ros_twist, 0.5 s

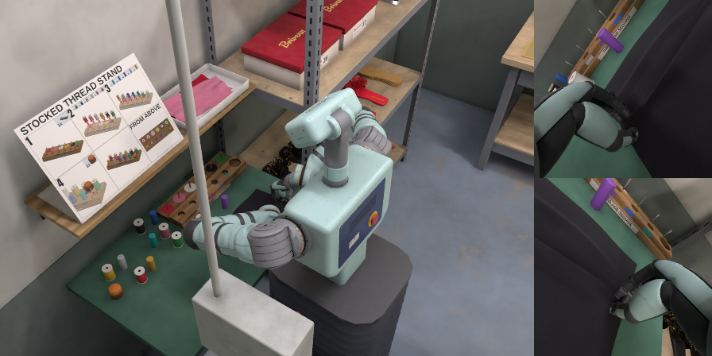R 379 -222 12, 1 2 -100, 100 0 1, 3, tips 13 32 104, 18 46 105, 4 49 105. L 348 -14 12, -1 4 -100, -100 -1 1, 17, tips 13 -27 103, 18 -54 104, 4 -59 104. Base. Camera -491 890 1544, 45 -54 -71, -78 -62 -2

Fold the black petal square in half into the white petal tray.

right_twist: {linear: {x: 0.000, y: 0.000, z: 0.000}, angular: {x: 0.00, y: 0.00, z: 0.00}}
right_gripper: {position: 0.004}
right_thumb: {thumb_x: 0.000, thumb_y: 0.000, thumb_z: 0.000}
right_index: {index_x: 0.000, index_y: 0.000, index_z: 0.000}
right_middle: {middle_x: 0.000, middle_y: 0.000, middle_z: 0.000}
left_twist: {linear: {x: 0.008, y: 0.001, z: -0.001}, angular: {x: 0.00, y: -0.02, z: 0.00}}
left_gripper: {position: 0.000}
left_thumb: {thumb_x: 0.001, thumb_y: -0.012, thumb_z: -0.002}
left_index: {index_x: -0.002, index_y: 0.013, index_z: -0.002}
left_middle: {middle_x: 0.000, middle_y: 0.012, middle_z: 0.000}
cmd_vel: {linear: {x: 0.000, y: 0.000}, angular: {z: 0.000}}
